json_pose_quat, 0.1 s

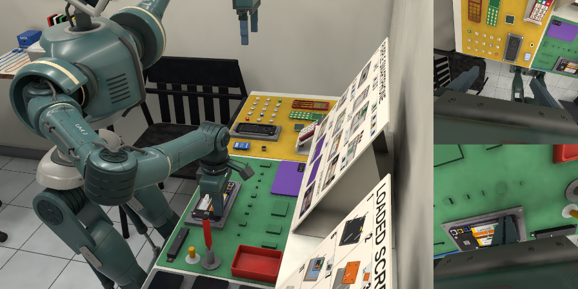R 391 -137 32, 0 0 -100, 0 -100 0, 3. L 365 337 320, 0 0 -100, 0 -100 0, 110. Base. Camera 698 -992 759, -28 81 -51, 95 29 -7
{"right": {"position": [0.391, -0.137, 0.032], "rotation": [0.001, 1.000, -0.001, -0.001], "gripper": 0.003}, "left": {"position": [0.365, 0.337, 0.320], "rotation": [0.000, -1.000, -0.001, 0.000], "gripper": 0.110}, "base": [0.000, 0.000, 0.000]}

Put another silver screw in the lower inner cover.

{"right": {"rotation": [0.000, 1.000, -0.001, -0.002], "gripper": 0.000}}
